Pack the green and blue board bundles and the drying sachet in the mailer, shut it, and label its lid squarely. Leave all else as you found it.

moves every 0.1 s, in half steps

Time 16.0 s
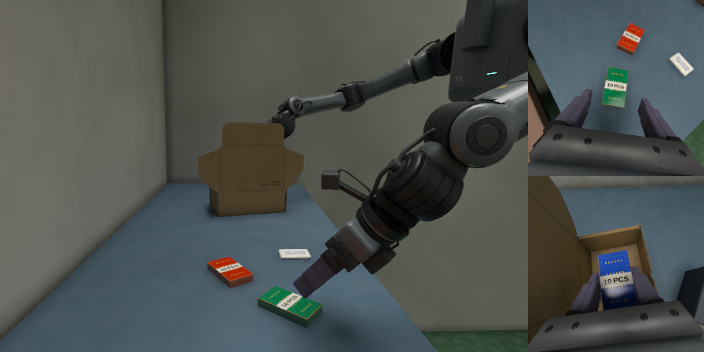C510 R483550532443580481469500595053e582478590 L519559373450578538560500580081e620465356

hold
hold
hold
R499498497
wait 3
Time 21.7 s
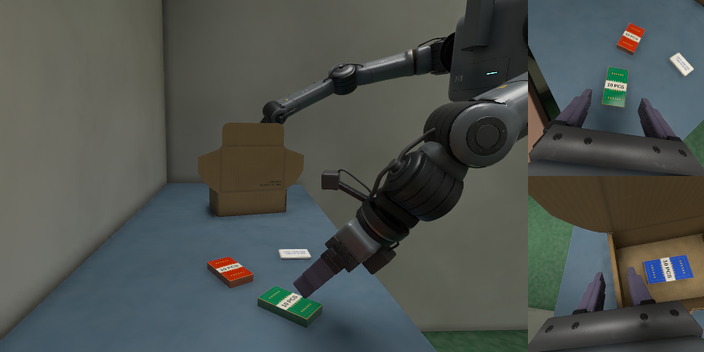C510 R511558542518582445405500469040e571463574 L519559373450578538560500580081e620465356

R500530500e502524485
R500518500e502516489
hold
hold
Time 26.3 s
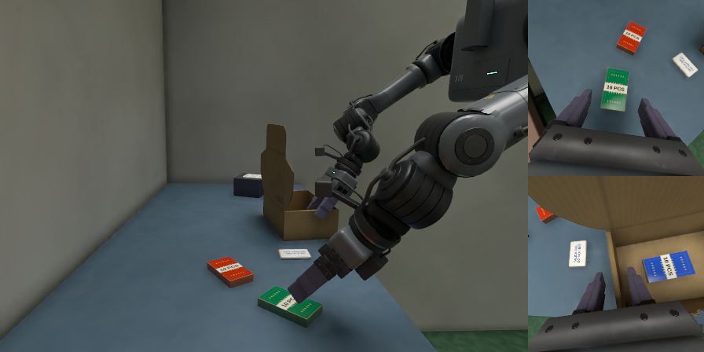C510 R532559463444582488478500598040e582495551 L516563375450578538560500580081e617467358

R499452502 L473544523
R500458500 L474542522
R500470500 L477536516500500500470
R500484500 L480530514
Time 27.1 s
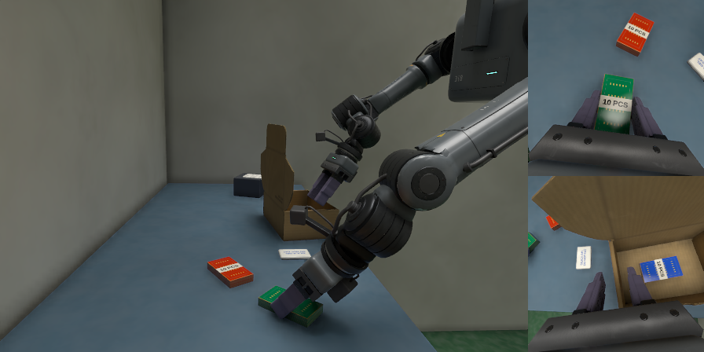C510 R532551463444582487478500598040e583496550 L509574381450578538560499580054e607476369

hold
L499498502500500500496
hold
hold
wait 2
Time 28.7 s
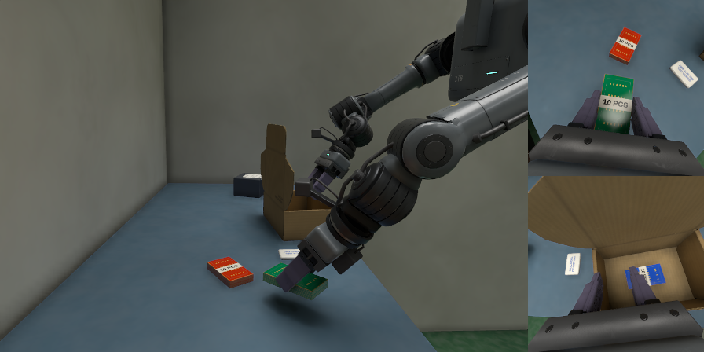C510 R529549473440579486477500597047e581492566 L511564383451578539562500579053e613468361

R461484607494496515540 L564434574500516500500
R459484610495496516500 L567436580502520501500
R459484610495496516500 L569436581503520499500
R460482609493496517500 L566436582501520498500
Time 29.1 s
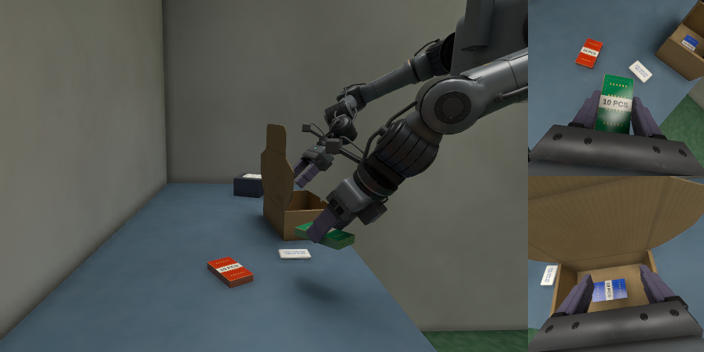C510 R520545500431569481474501596084e584480591 L527548401456578545572500569053e624460352

R460482609493496517500 L563440587500520500500
R460480609495496516500 L547456599500520500500
R459480608495496516500 L526472610501522498500
R454476607493496517500 L499492617503522499500
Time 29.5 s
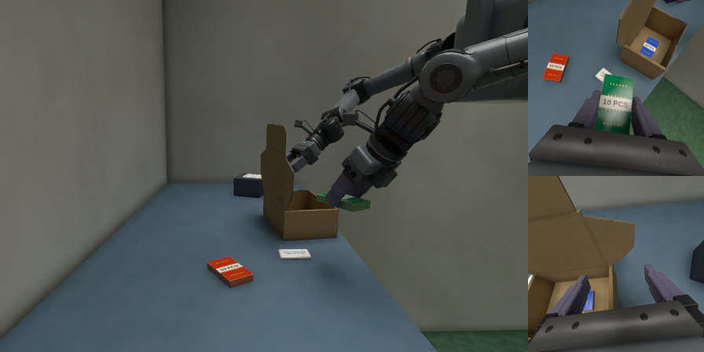C510 R512541525424560476470501596094e594471610 L538538422464578551582500557053e625458351

R454472607493496517500 L480510618502520501500e424518539
R455470606495496516500 L474520617500518500500e412520553
R453470605494496518500 L472520616500518500500
R448470602494496518500 L472520616500518500500
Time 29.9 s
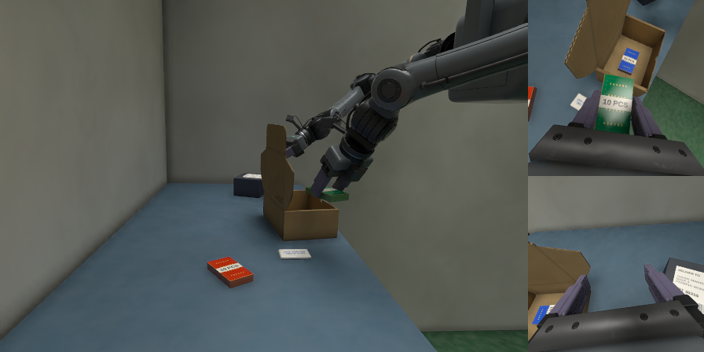C510 R502535549417548471467501594094e605466620 L534541448472578556590500544053e607462363

R446474589494496518500 L472520616500518500500
R431482532492494521500 L472520613500518500500
R419494472491494523500 L473520611500518500500
R427502430491496520500 L473518602499516502500
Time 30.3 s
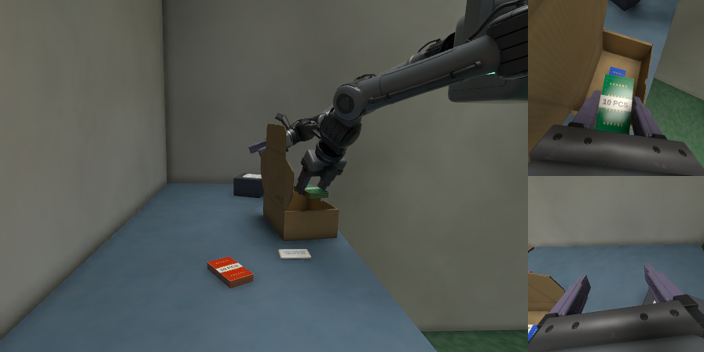C510 R487531557412533465463500593094e603469618 L528546475481578560595499531053e591468381

R444506421494498515500 L476516593501514503500
R462508434497498510500e458528445 L484512572502512501500
R475506455499500506500e471516462 L490508545500508500500
R488502477 L493502519
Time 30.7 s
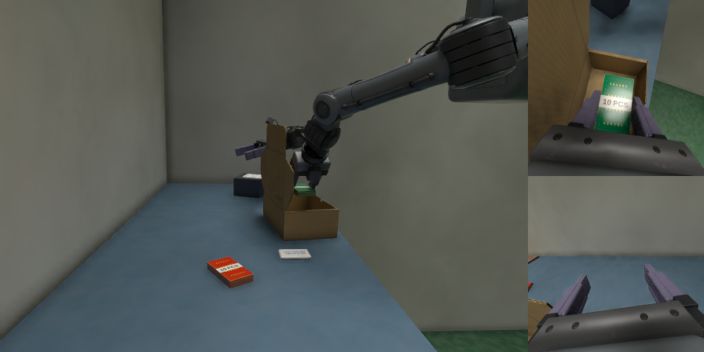C510 R477532544410525463462500592094e593475607 L525549491486578561597500522053e583470396

hold
hold
hold
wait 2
R500502500
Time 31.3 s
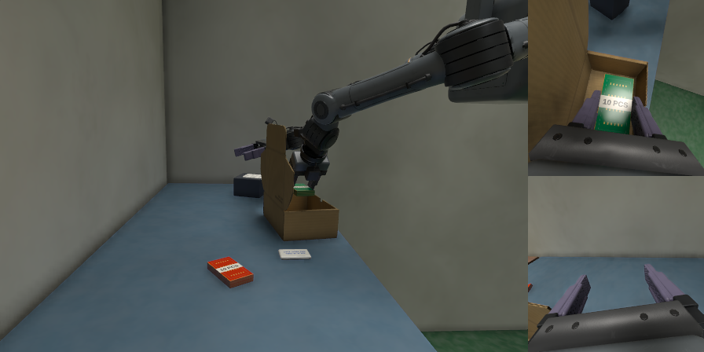C510 R477532543410525463462500592094e593476606 L525549491486578561597500522053e583470397

R499502502
hold
hold
hold
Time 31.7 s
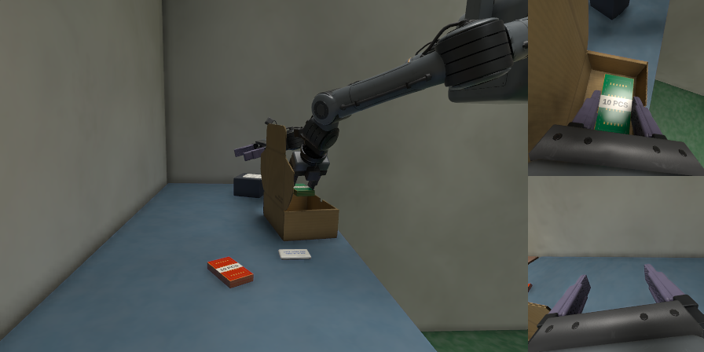C510 R477532544410525463462500592094e593476606 L525549491486578561597500522053e583470397

L500518500
L500540500
L502558501
L500564500
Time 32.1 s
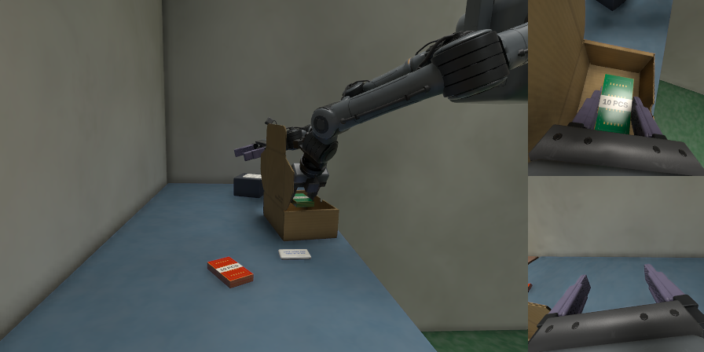C510 R477532544410525463462500592094e593476606 L525559491486578561597500522053e584474399

L500556500
L500540500
L498530499
L498526499500500500517
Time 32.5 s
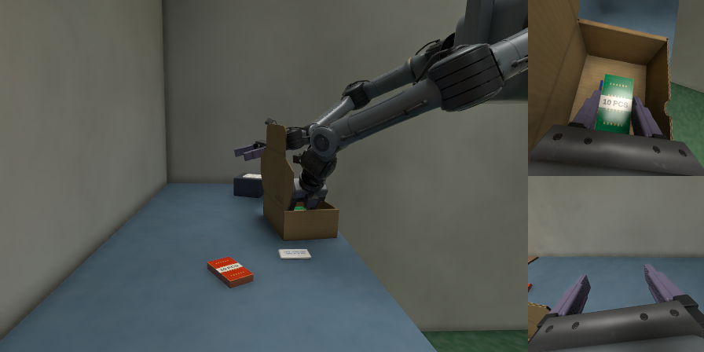C510 R477532544410525463462500592094e593476606 L525568491486578561597500522053e584479403

L500516500
hold
hold
hold
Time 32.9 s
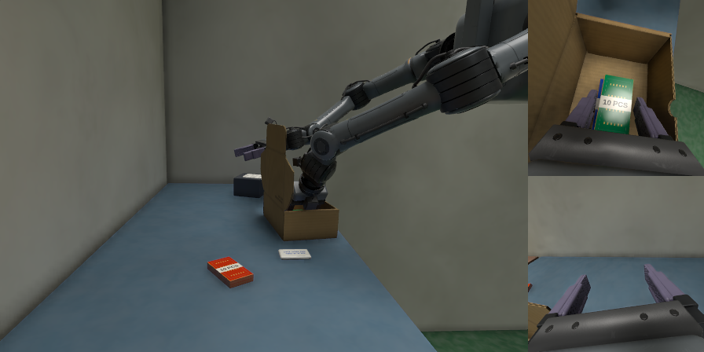C510 R477532544410525463462500592094e593476606 L525569491486578561597500522070e584480404

hold
L500502500
hold
hold
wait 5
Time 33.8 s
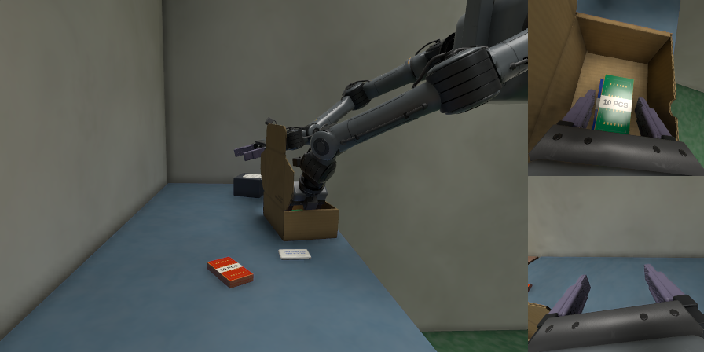C510 R477532544410525463462500592094e593476606 L525569491486578561597500522070e584480404

L502484501
L502462501
L498436499
L500422496500496500503
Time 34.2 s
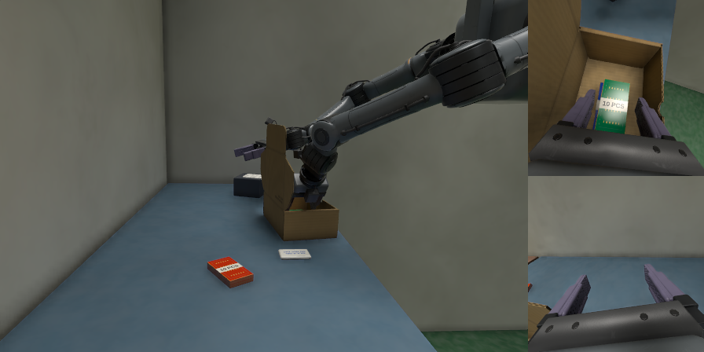C510 R477532544410525463462500592094e593476606 L525562491486578561597500522070e584476401

L509430477500484500500
L519450455501470498500
L526466434501456498500
L532476421498446499500e556494415
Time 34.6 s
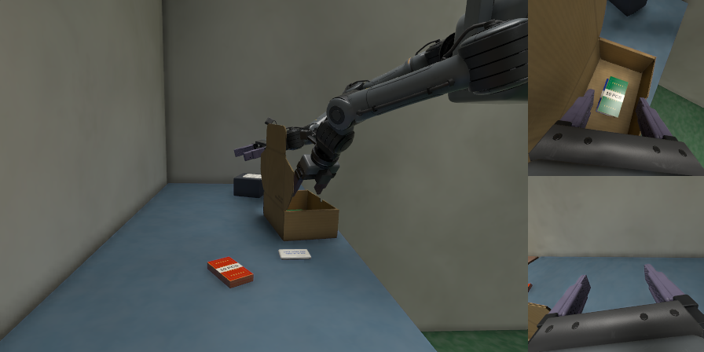C510 R477532544410525463462500592094e593476606 L528549482473578557590500543073e590472385

L534480413498440499500e559492421
L535478412501440498500
L535480412501440498500
L530486411498440499500
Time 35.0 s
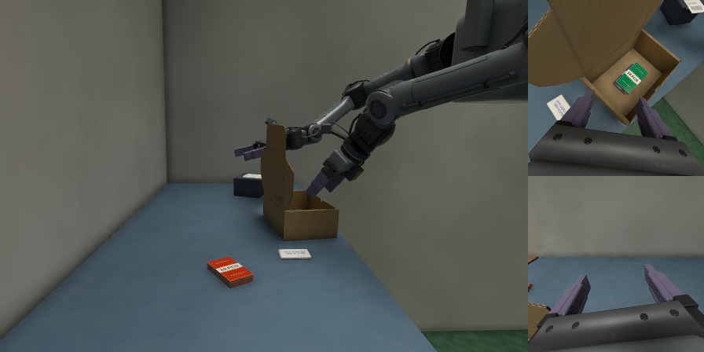C510 R477532544410525463462500592094e593476606 L535544462451578539561499579073e603471369

L513506417498440499500
L492526426500440500500
L475544435498442499500
R500500500 L469552443498448499500
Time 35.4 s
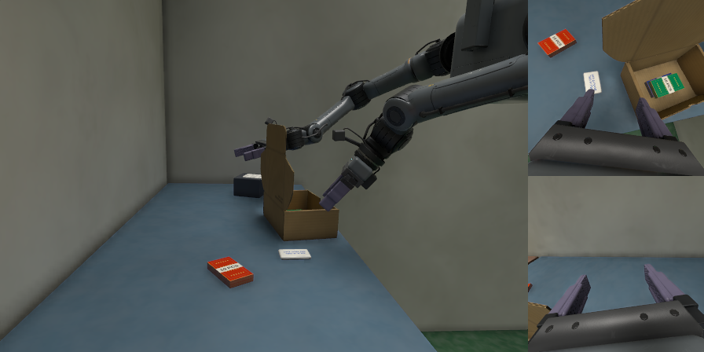C510 R477532544410525463462500592094e593476606 L534549445439579513520500598073e607474367

L471548453500456500500
L478538462500466500500
L485526475498476499500
L488516484498484499500
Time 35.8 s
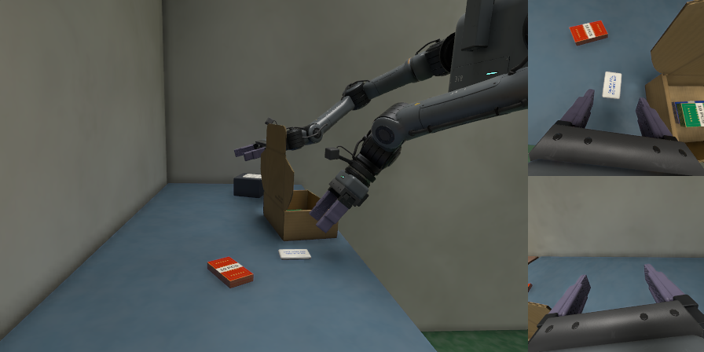C510 R477532543410525463462500592094e593476606 L529558437438579496493500600073e606479371

L495508493
hold
hold
hold
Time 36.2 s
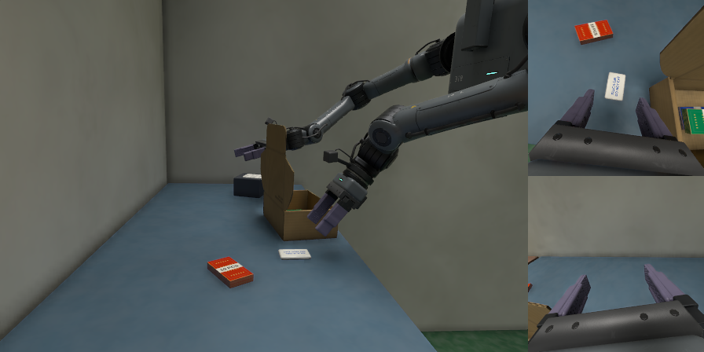C510 R477532543410525463462500592094e593476606 L528559436439579494490500600073e605480372

L499500502
hold
hold
L499500502
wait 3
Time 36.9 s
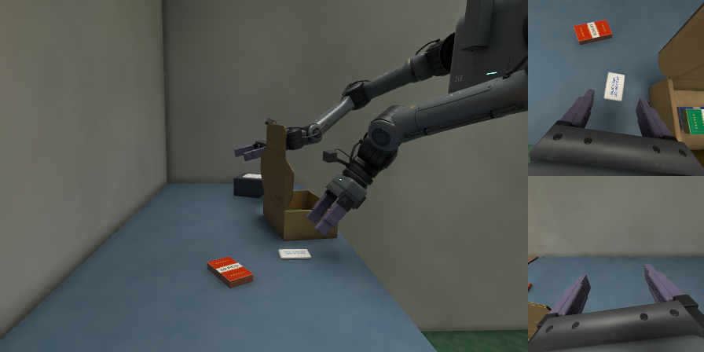C510 R477532544410525463462500592094e593476606 L528559436439579494490500600073e605480372

L488514497
L474530497
L465540496
L463544497
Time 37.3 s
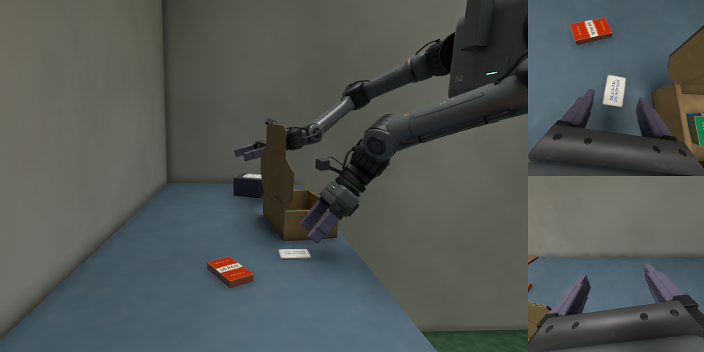C510 R477532544410525463462500592094e593476606 L523564435439579494490500600073e603482375

L465542496e482506524
L472536496500498500460
L474528497502498501460
L480526498500500500460
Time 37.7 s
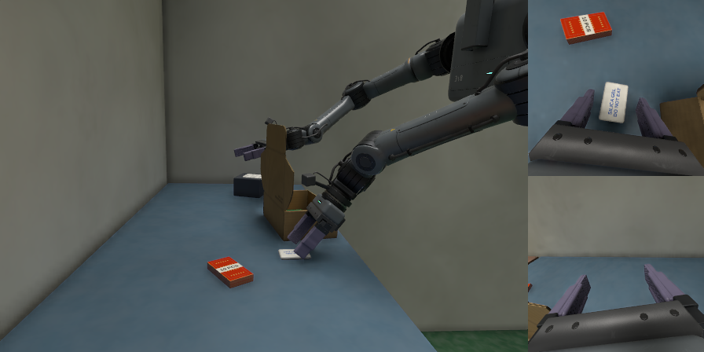C510 R477532544410525463462500592094e593476606 L516572435439579494489500599073e600484380

L489514498
hold
L501500498500500500471
hold
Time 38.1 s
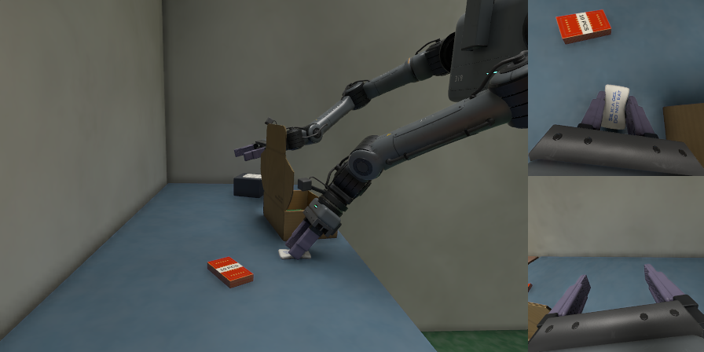C510 R477532543410525463462500592094e593476606 L515574435439579493490500599038e599484382

L500500500
hold
hold
hold
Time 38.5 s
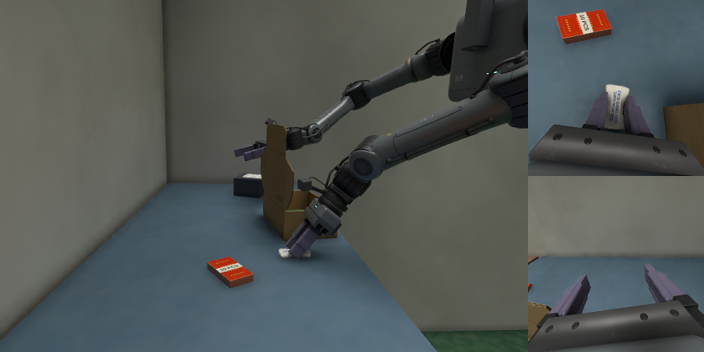C510 R477532544410525463462500592094e593476606 L515574435439579493490500599030e599484382

L500482500
L503460499500502500500
L516440493500508500500
L534430485500516500500
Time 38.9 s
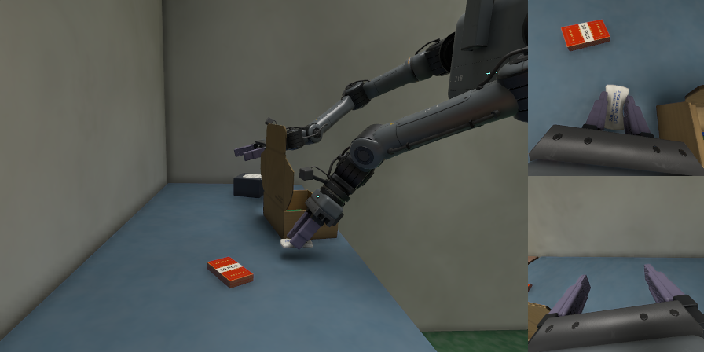C510 R477532544410525463462500592094e593476606 L516568435439579494491500600030e601481377

L559428474500528500500
L578430469500538500500
L587430465500544500500
L587432469500546500500
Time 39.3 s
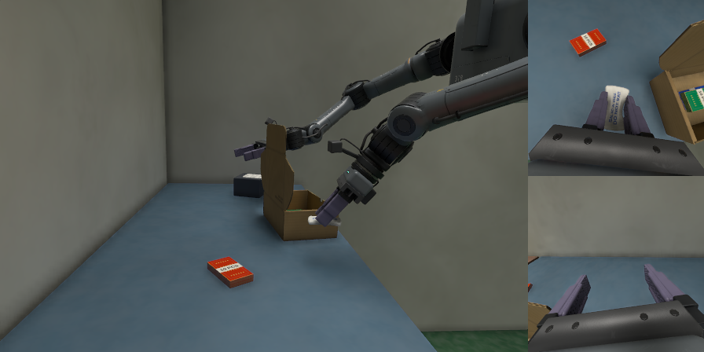C510 R477532543410525463462500592094e593476606 L530552428439579508514500599030e615469359

L574440492500548500500
L553454519503548499500
L513478561503548499500
L480502595500548500500
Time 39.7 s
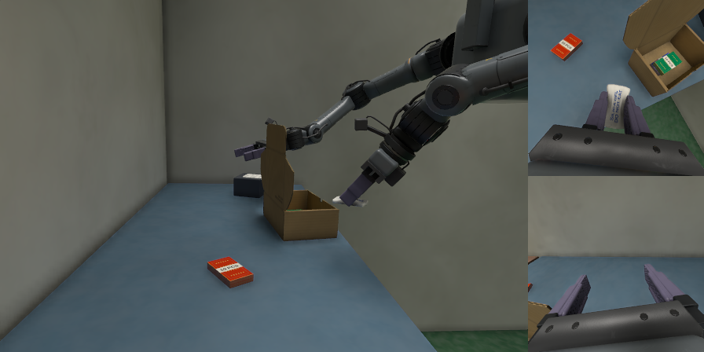C510 R477532543410525463462500592094e593476606 L543541431447579532552500585030e625462352

L462512614500546500500e412520548
L459514615500544500500e406516559
L461516611500542500500
L463518612500542500500
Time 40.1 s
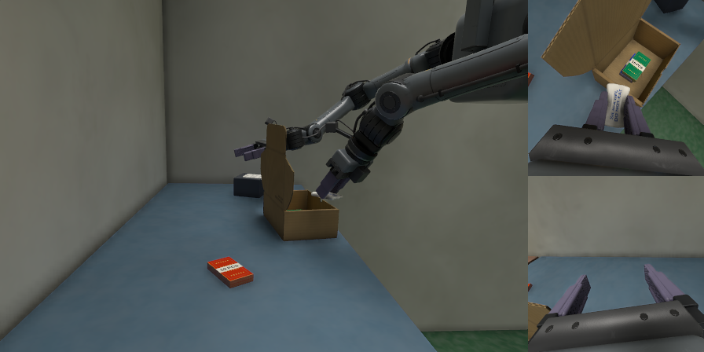C510 R477532543410525463462500592094e593476606 L535544456461579548578500563030e605466366

L461516611500542500500
L461516611500542500500
L464516602500540500500
L470512589500534500500
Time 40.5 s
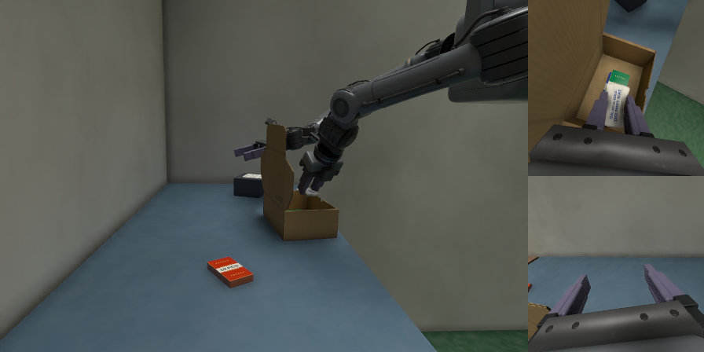C510 R477532544410524463462500592094e593476606 L527548481479579558594500535030e588469386

L477508563500524500500
L486506540500516500500
L494504518
hold
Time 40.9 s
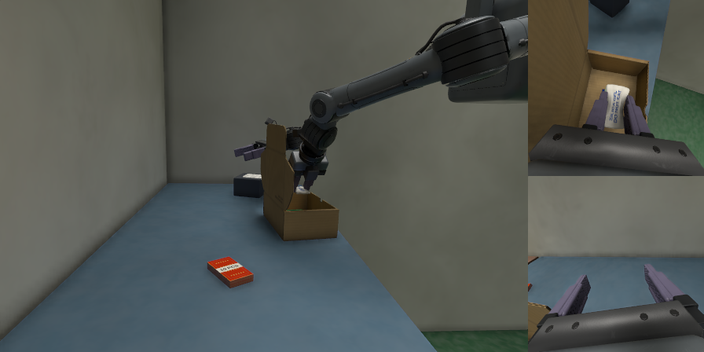C510 R477532544410525463462500592094e593476606 L524549491487579560598500522030e582469398

hold
L498500499502500501500
hold
L500500500500500500500
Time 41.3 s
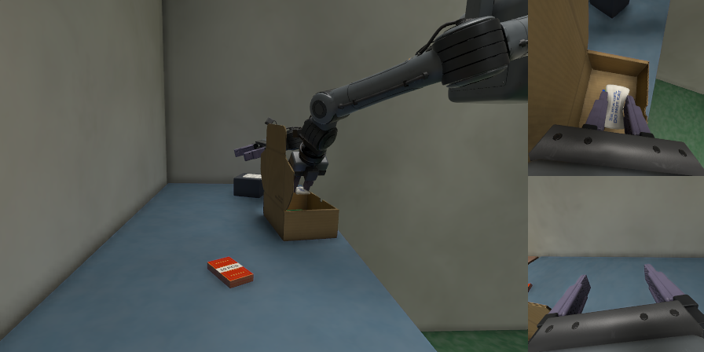C510 R477532544410525463462500592094e593476606 L524549491486579560598500522030e582469398

L500502500
L500514500
L503532499
L504546500
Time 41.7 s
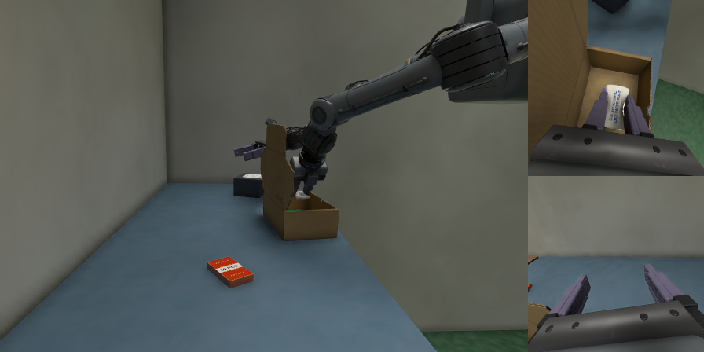C510 R477532544410525463462500592094e593476606 L524553491487579560598500522030e583471399

L503552502500498500500
L501544503
L500534500
L498526499
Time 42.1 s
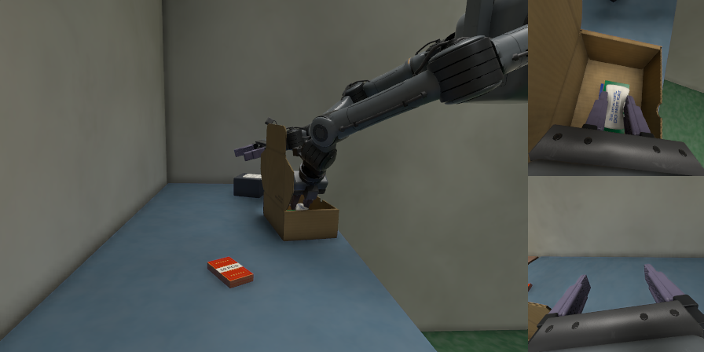C510 R477532544410525463462500592094e593476606 L525563491486579560597500523030e583476402

L500524500500500500525
L502514501
L500506500
hold
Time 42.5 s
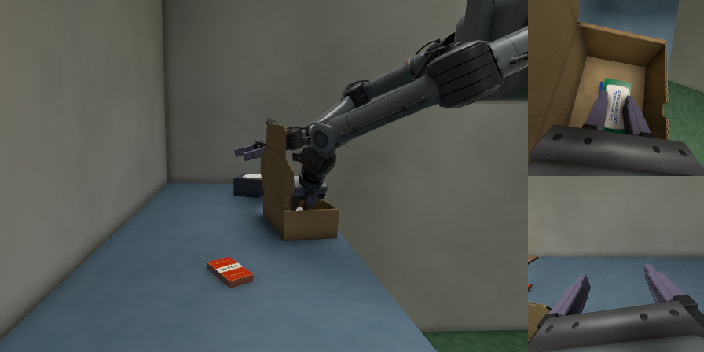C510 R477532543410525463462500592094e593476606 L525566492486579560597500523037e584477403

hold
hold
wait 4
L501500498
hold
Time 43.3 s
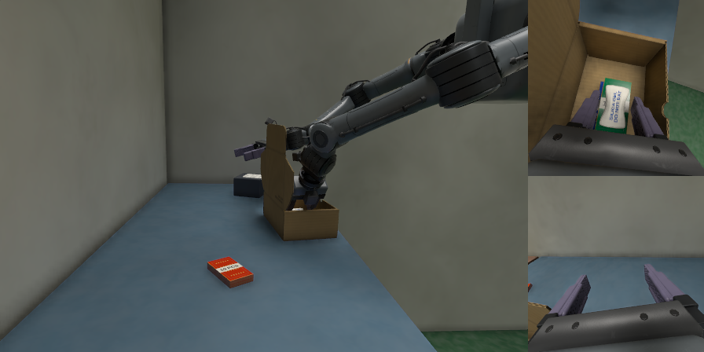C510 R477532544410525463462500592094e593476606 L525566491486579560597500523055e584477403

hold
hold
L500482500
L501460498500500500539
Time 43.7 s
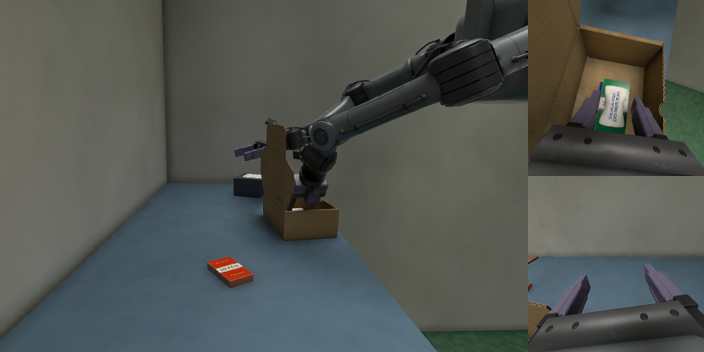C510 R477532544410525463462500592094e593476606 L525563491486579560597500523055e584477402

L500436493499498502500
L506420482501494503500
L519420455506484506500
L530430427510474510500
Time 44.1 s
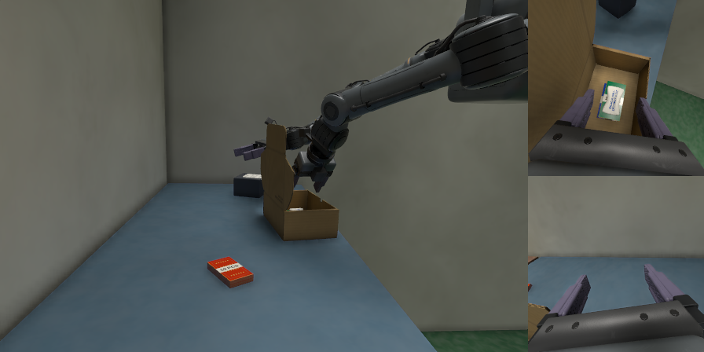C510 R477532544410525463462500592094e593476606 L527547484478576561595503531081e586470390

L537436413511468513500
L538436411511468513500e587480393
L537436413511468513500e593474403
L535436412510468515500
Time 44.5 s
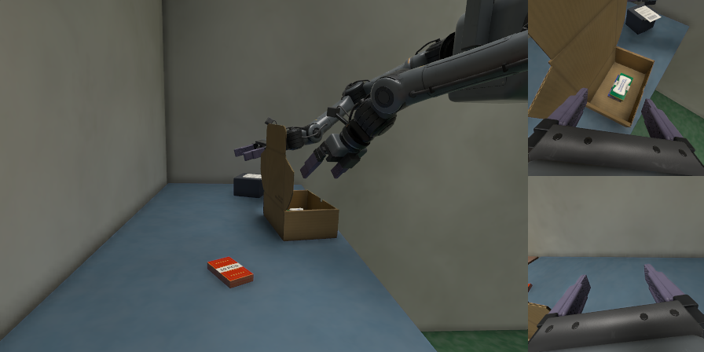C510 R477532544410525463462500592094e593475606 L535532464455568558584509554094e605466366

L536438410510468515500
L537438408511468513500
L537436408511466513500
L535436407510466515500
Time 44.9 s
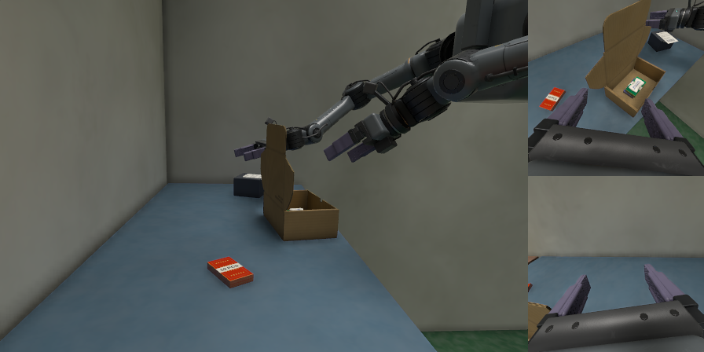C510 R477532543410525463462500592094e593475606 L543518444435558549566512574094e628460350

L533438406512466516500
L521444408512464516500
L483476425513460517500
L445510447512460519500
